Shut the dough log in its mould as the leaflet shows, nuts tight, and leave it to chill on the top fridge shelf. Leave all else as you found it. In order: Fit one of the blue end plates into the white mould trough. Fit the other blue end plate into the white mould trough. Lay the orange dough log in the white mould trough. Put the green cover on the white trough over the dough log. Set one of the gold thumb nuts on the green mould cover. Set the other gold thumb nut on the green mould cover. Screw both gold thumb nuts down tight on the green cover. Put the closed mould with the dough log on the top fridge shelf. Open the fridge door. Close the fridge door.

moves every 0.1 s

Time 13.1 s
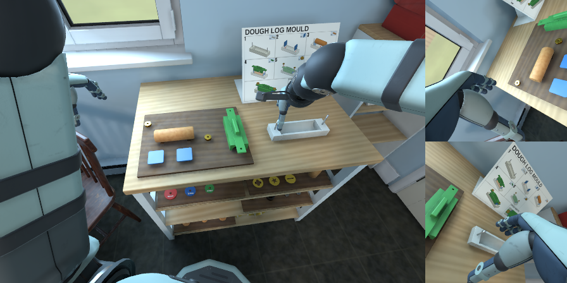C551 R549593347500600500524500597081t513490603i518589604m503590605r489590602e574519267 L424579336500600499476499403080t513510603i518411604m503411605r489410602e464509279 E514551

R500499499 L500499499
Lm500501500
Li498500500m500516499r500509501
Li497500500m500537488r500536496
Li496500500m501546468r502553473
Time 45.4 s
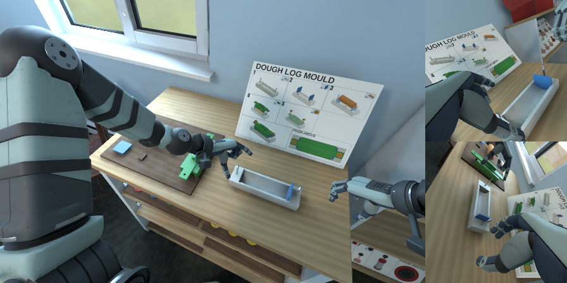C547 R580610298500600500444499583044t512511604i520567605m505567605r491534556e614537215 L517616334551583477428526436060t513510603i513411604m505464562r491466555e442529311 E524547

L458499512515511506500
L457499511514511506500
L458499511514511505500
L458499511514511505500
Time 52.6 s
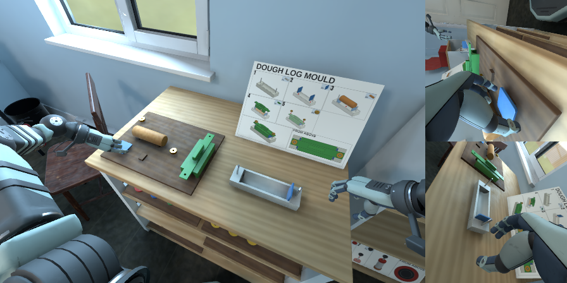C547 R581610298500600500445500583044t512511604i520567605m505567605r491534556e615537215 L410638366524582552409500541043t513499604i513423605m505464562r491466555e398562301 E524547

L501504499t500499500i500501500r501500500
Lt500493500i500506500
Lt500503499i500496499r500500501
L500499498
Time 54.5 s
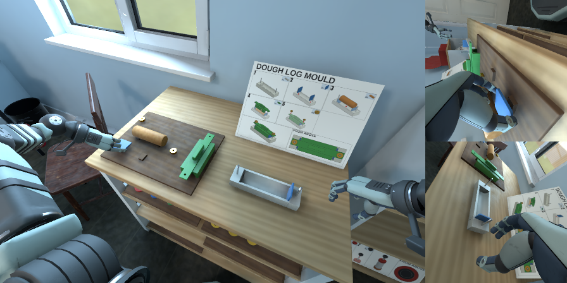C547 R581610298500600500444500583044t512511604i520567605m505567605r491534556e615537215 L410634366523583552408501540032t513492604i513430605m506464556r492466551e399560301 E524547

L509452496492494498500m500500498r500500498
L512449495490492497500
L519463494488490496500m500499498r500499498
L528480493486489496500
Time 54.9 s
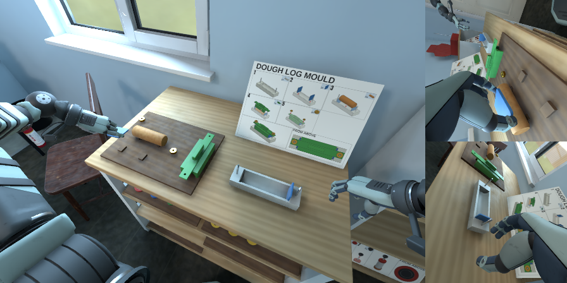C547 R581610298500600500445500583044t512511604i520567605m505567605r491534556e614537215 L416616365521588542405510528032t513492604i513430605m506463554r492466549e400546297 E524547

L533491492486488496500e516478505
L534495492486488496500r500499498
L533497492486489495500
L533496492486489495500
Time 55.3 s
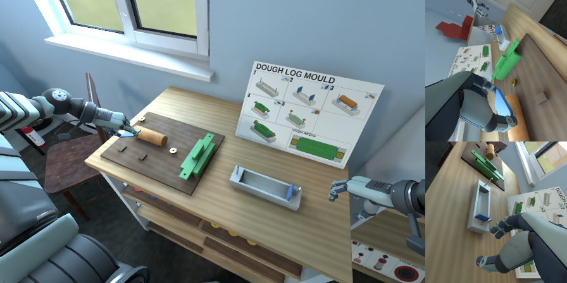C547 R581610298500600500445500583044t512511604i520567605m505567605r491534556e614537215 L428614361520594528402518510032t513492604i513430605m506463553r492464547e407538298 E524547

L533496491486489496500
L533497491486488496500
L534497492486488496500
L533497492486489495500
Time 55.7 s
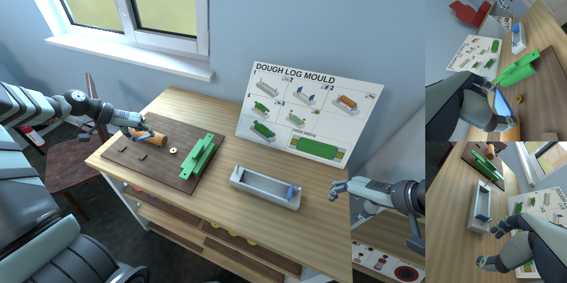C547 R580610298500600500445500583044t512511604i520567605m505567605r491534556e614537215 L444613357523597509404525486032t513492604i513430605m506463553r492464547e412532298 E524547

L533497492486489495500
L533497492485488496500
L532497491486488496500
L532498491486489496500
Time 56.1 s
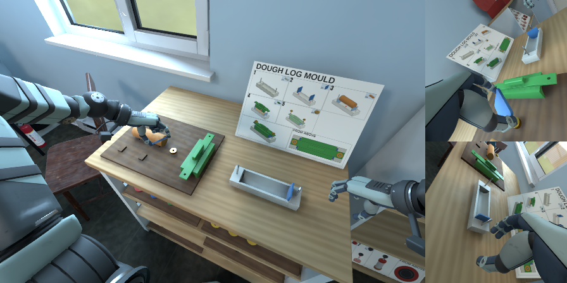C547 R580610298500600500445500583044t512511604i520567605m505567605r491534556e614537215 L458612354530595492410525464032t513492604i513430605m506463553r492464547e415530298 E524547

L532498492486489496500
L533498492486488495500
L532497491486488495500
L532497491486489496500
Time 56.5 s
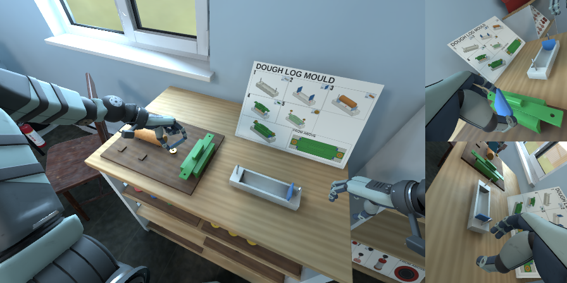C547 R580610298500600500445500583044t512511604i520567605m505567605r491534556e614537215 L471611351537591480418521447032t513492604i513430605m506463553r492464547e417528299 E524547

L532498492486489496500
L532498492486488496500
L532498491486488495500
L532498491486488495500
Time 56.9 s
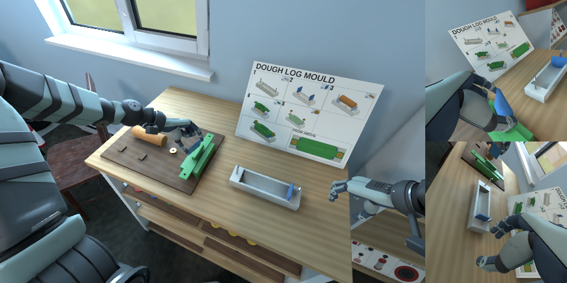C547 R580610298500600500445500583044t512511604i520567605m505567605r491534556e614537215 L485610347546583468430512430032t513492604i513430605m506463553r492464547e421528301 E524547

L532498491486489496500
L532498491486489496500
L533499490486488496500
L533499491486488496500
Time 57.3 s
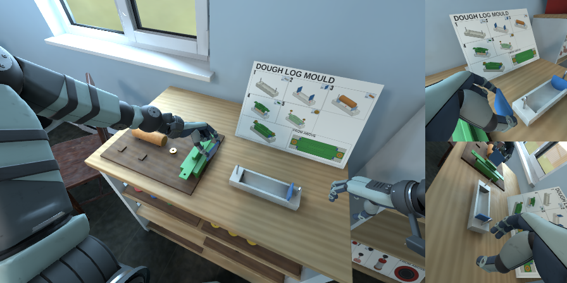C547 R580610298500600500445500583044t512511604i520567605m505567605r491534556e614537215 L501609343559570460445498416032t513492604i513430605m506463553r492464547e425528304 E524547

L536499490488490496500
L539499489490492496500
L540500488492494497500
L537503489494495498500
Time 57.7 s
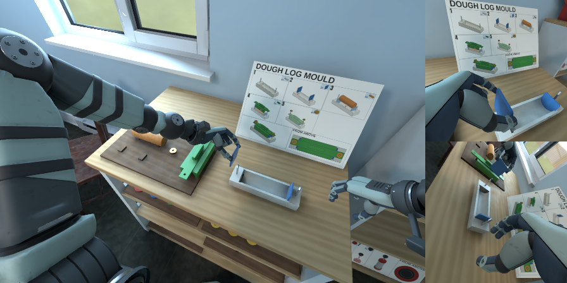C547 R580610298500600500445500583044t512511604i520567605m505567605r491534556e614537215 L516609340567561457455487412032t513492604i513430605m506463553r492464547e434528308 E524547

L526513492496496499500
L513524496497497499500
L503526499
L497524500
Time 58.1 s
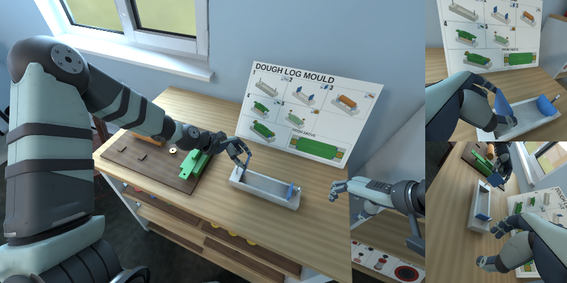C547 R580610298500600500445499583044t512511604i520567605m505567605r491534556e614537215 L525616337570557457459482410032t513492604i513430605m506463553r492464547e441534315 E524547

L495517500
L496509500
L498503499
L499501499
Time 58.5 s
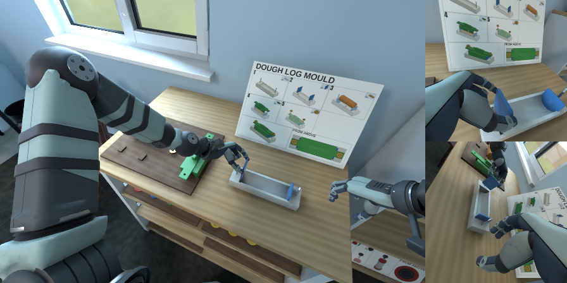C547 R580610298500600500444499583044t512511604i520567605m505567605r491534556e614537215 L524623337570557457459482410032t513492604i513430605m506463553r492464547e441537317 E524547

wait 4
L499499499
hold
hold
L499501499
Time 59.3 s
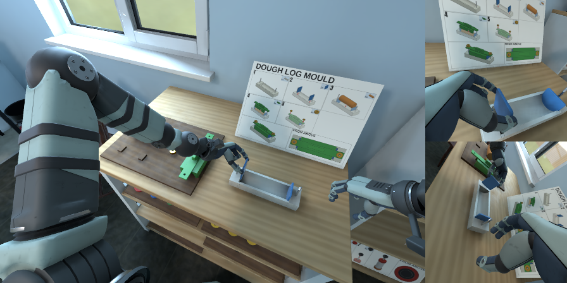C547 R580610298500600500445499583044t512511604i520567605m505567605r491534556e614537215 L524623337570557457459482410032t513492604i513430605m506463553r492464547e441537317 E524547

L499503499499500501500
L499504499
L499505499
L499505499500501500500
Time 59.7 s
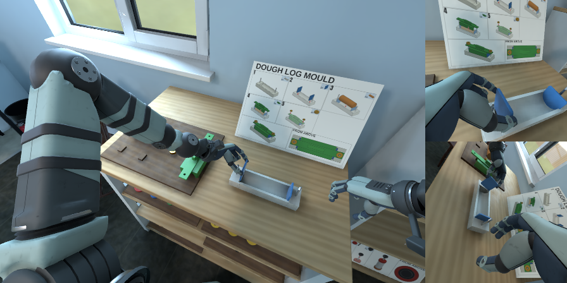C547 R580610298500600500444499583044t512511604i520567605m505567605r491534556e614537215 L524625337569558457460481411032t513492604i513430605m506463553r492464547e442538318 E524547

L499504499
L499504499
L498502500
L498501501
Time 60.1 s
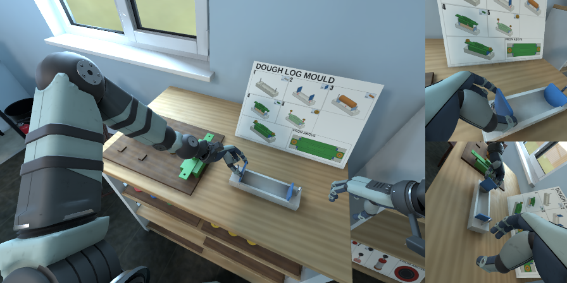C547 R580610298500600500444500583044t512511604i520567605m505567605r491534556e614537215 L524626337569557456459481411032t513492604i513430605m506463553r492464547e442540318 E524547

L498500502
L499500502
L500500502
L501501500501500500500
